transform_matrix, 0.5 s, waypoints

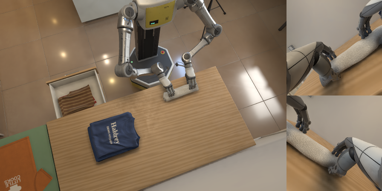R 599 -55 835, 60 9 -80, 79 9 61, 48, tips 13 18 134, 25 82 136, 6 82 136, -12 82 131. L 592 115 836, 60 -8 -80, -79 9 -60, 56, tips 13 -15 134, 25 -87 135, 6 -87 136, -12 -87 131. Base. Camera 1081 -469 2459, -31 11 -94, 33 94 0
right matrix: -0.128 0.790 0.599 0.599 0.992 0.092 0.091 -0.055 0.017 0.606 -0.795 0.835; gripper: 0.048; thumb: 0.013 0.018 0.134; index: 0.025 0.082 0.136; middle: 0.006 0.082 0.136; ring: -0.012 0.082 0.131
left matrix: -0.120 -0.794 0.596 0.592 -0.993 0.087 -0.084 0.115 0.015 -0.601 -0.799 0.836; gripper: 0.056; thumb: 0.013 -0.015 0.134; index: 0.025 -0.087 0.135; middle: 0.006 -0.087 0.136; ring: -0.012 -0.087 0.131
base: 0.000 0.000 0.000

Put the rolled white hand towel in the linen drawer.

right matrix: -0.129 0.757 0.641 0.601 0.992 0.091 0.092 -0.055 0.012 0.647 -0.762 0.830; gripper: 0.025; thumb: 0.015 0.031 0.134; index: 0.025 0.070 0.136; middle: 0.007 0.069 0.136; ring: -0.012 0.069 0.131
left matrix: -0.120 -0.762 0.637 0.595 -0.993 0.088 -0.082 0.115 0.006 -0.642 -0.767 0.829; gripper: 0.027; thumb: 0.016 -0.032 0.134; index: 0.025 -0.072 0.136; middle: 0.006 -0.072 0.136; ring: -0.012 -0.072 0.131
